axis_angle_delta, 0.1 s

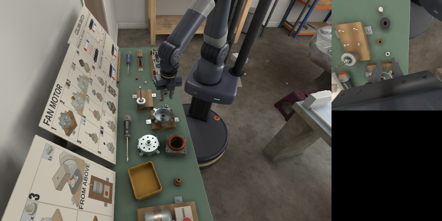R 374 -135 72, 0 0 -100, -63 78 0, 30. Base. Camera 946 45 652, -64 -20 -75, -35 93 5

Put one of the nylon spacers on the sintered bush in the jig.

position: -0.7 -0.1 -1.9; rotation: -0.01 0.00 -1.00 5.4
